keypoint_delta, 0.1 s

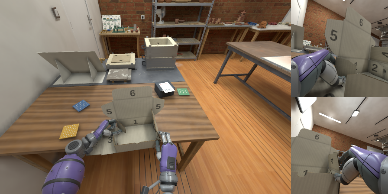R 62 490 255, -20 46 86, 35 -79 50, 28, tips 16 31 122, 23 77 125, 6 69 124, -9 40 58. L -146 552 358, 80 52 29, 1 48 -88, 13, tips 19 -30 124, 15 -72 125, 6 -43 72, -10 -41 65. Base. Head -4 42. Camera 1312, 0 67 75, 100 0 0

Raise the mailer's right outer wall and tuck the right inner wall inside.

R500499501498504498502496502t500498501i501497500m500500500r499501499 L501502500499502495500498503t496505501i500503500m500500500r500500499
